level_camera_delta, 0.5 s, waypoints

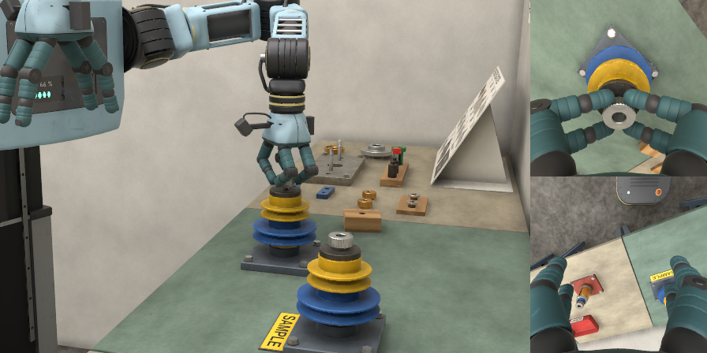R -242 130 885, 0 100 0, 57 0 82, 112, tips 19 -66 131, 19 66 131, -19 66 131, -19 -66 131. L 39 316 1230, 0 100 0, -42 0 91, 8, tips 19 12 108, 19 -12 108, -19 -12 107, -19 12 108. Base. Camera 1302, 0 23 97, 100 -1 0

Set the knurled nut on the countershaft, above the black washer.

R500500500500500500500 L500502499500349500507t500503500i500496500m500496500r500504500
